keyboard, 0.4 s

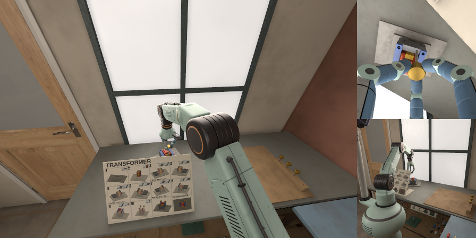R -62 538 533, 1 100 -1, -95 1 -32, 19, tips 0 -17 146, 15 8 146, -16 9 146. Base. Camera 734, 0 53 84, 100 0 0

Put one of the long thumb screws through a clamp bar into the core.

> a25 f22 w2 q4 x15 index 0 1 0 middle 0 -1 0
